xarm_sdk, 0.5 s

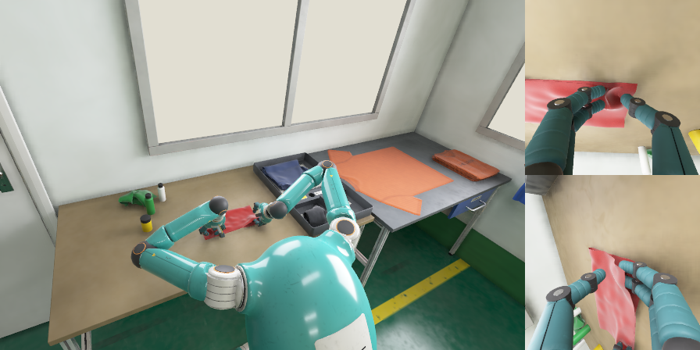R 488 -87 838, 71 0 -70, -70 0 -71, 18, tips 0 -18 145, 12 17 146, -12 16 146. L 482 136 823, 37 0 -93, 0 100 0, 21, tips 0 20 146, 12 -18 147, -12 -18 147. Base. Camera -365 427 1727, 71 -44 -55, -48 -87 8
right.set_servo_cartesian([487.9, -86.8, 837.6, -134.5, 0.1, -89.7])
right.set_gripper_position(120)
right.move_thumb(0.0, -18.2, 145.3)
right.move_index(11.5, 17.0, 146.3)
right.move_middle(-11.5, 16.3, 146.4)
left.set_servo_cartesian([481.6, 136.3, 823.4, 179.8, 21.7, -179.8])
left.set_gripper_position(144)
left.move_thumb(0.0, 20.3, 145.7)
left.move_index(11.5, -18.2, 146.8)
left.move_middle(-11.5, -18.0, 146.7)
base.move(0.0, 0.0, 0.0)

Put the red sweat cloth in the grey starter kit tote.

right.set_servo_cartesian([467.1, -93.2, 844.2, -145.7, 1.6, -92.5])
right.set_gripper_position(211)
right.move_thumb(0.0, -24.6, 145.4)
right.move_index(11.5, 23.5, 146.4)
right.move_middle(-11.5, 23.6, 146.4)
left.set_servo_cartesian([465.5, 145.5, 840.3, 178.7, 14.8, -186.4])
left.set_gripper_position(215)
left.move_thumb(0.0, 24.6, 145.7)
left.move_index(11.5, -23.4, 146.9)
left.move_middle(-11.5, -23.5, 146.6)
base.move(-0.1, 0.0, 0.0)
